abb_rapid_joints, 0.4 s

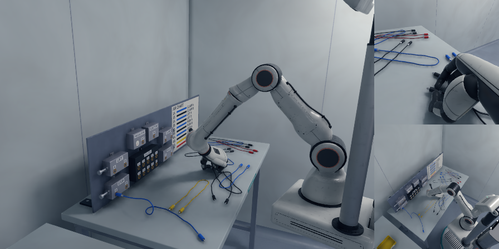R joints -14 36 105 151 -76 23, 623 -61 857, 42 -27 -87, -55 -84 0, 0, tips 24 52 154, 26 78 156, 9 64 90, -14 60 80, -31 59 73. Torso joints 516. Base. Camera -178 1092 1471, 62 -74 -26, -77 -64 1
MoveAbsJ [-14.2,36.0,105.1,150.5,-75.8,22.5], vmax, fine, tool0;
g_MoveTo 0.0;
Set_thumb [24.4,52.1,153.8];
Set_index [26.4,78.2,156.2];
Set_middle [9.3,64.2,89.6];
Set_ring [-14.5,60.0,79.9];
Set_little [-31.1,59.4,72.6];
Set_torso [516.4];
Set_base [0.0,0.0,0.0];

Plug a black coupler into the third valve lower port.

MoveAbsJ [-17.4,30.0,105.1,152.1,-76.0,15.4], vmax, fine, tool0;
Set_thumb [26.3,60.1,150.9];
Set_index [28.1,71.3,153.2];
Set_middle [9.3,64.2,87.6];
Set_ring [-14.5,62.0,77.9];
Set_little [-31.1,59.4,71.6];
